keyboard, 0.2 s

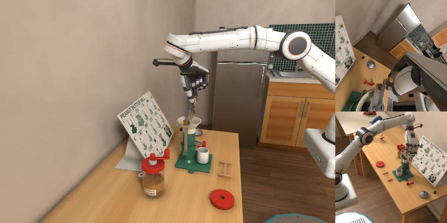R 120 278 942, 18 98 1, 46 -9 89, 6, tips 22 47 177, 23 84 178, 10 64 89, -14 61 80, -31 59 72. Base. Camera 568, 0 34 94, 100 1 0

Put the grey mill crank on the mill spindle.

> d1 f2 w1 x6
